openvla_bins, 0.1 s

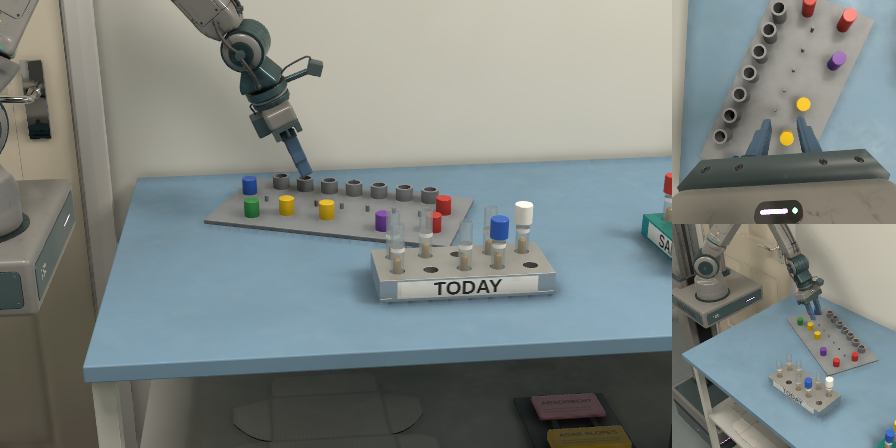R -57 -100 1711, 38 82 43, 21 37 -90, 36. Base. Camera 1492, -1 -93 -38

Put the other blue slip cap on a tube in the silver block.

114 127 142 128 126 128 83 128 128 128
